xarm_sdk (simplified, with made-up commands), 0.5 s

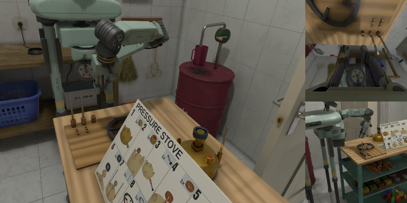R 468 1 190, -42 -2 -91, 5 -100 0, 27. Base. Camera 1225 -196 563, -76 43 -49, 46 89 7
arm.set_servo_cartesian([468.4, 1.2, 190.5, -179.8, 24.6, 3.0])
arm.set_gripper_position(193)
base.move(0.0, 0.0, 0.0)

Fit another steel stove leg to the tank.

arm.set_servo_cartesian([458.4, -68.6, 184.3, -180.4, 25.3, 15.9])
